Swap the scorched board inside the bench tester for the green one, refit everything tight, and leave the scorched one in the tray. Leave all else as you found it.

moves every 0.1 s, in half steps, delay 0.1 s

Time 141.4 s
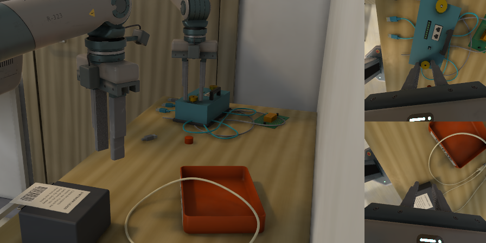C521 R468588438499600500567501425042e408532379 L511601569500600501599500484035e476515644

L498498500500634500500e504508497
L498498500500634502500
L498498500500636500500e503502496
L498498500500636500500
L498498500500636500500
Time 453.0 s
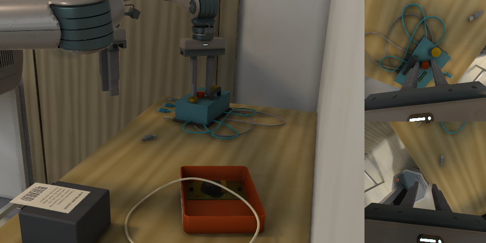C521 R454588538500600500552500415043e455529454 L517601580500600500405500470036e471519650

L498496498
L498482498
L496460499
L486428500
L468404500
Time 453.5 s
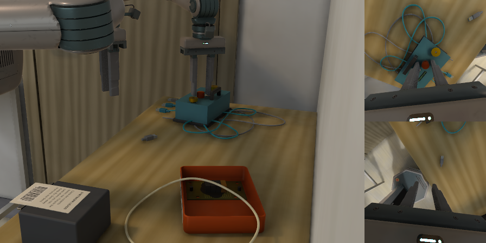C521 R454588538500600500552500415043e455530454 L517599580500600500405500470036e471519650

L435402498e473470522
L403412499e465476529
L383426499e462482533
L381436500e464490533
L401450499e473492524
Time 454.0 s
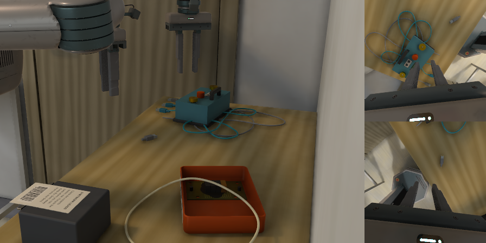C521 R454588538500600500552500415043e455530454 L504581580501600500405500470036e465514656

L427464500
L458480500
L480490499
hold
hold
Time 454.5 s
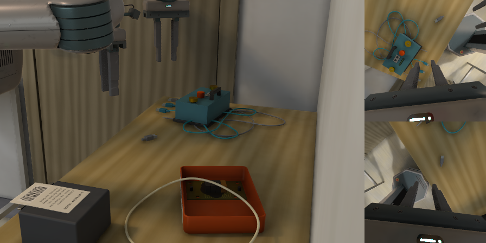C521 R454588538500600500552500415043e455530454 L490574580500600500405500470036e460512659

hold
hold
hold
hold
hold
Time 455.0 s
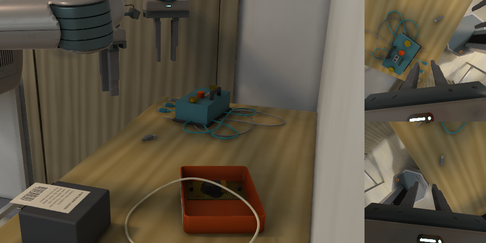C521 R454588538500600500552500415043e455529454 L490574580500600500405500470036e460512659

hold
hold
hold
hold
hold
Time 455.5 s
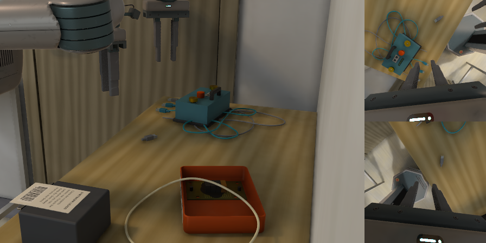C521 R454588538500600500552500415043e455529454 L490574580500600500405500470036e460512659

done
